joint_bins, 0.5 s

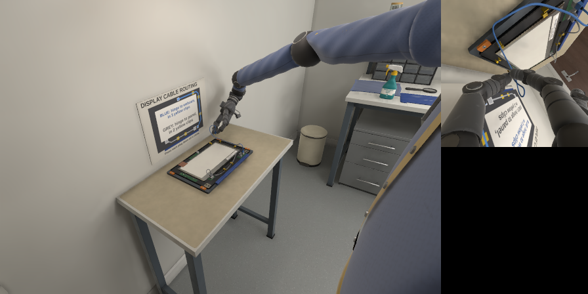R joints 80 32 -125 31 -37 83 -30, 951 -407 914, -10 82 -56, -83 24 50, 55, tips 0 -17 179, 15 0 170, -15 122 159. Torso joints 829. Base. Camera 164 330 1468, 61 -59 -52, -72 -70 -5

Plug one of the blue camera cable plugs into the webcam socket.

125 121 140 138 128 115 131 68 128 128 128 128 128 128 128 128 128 128 128 128 128
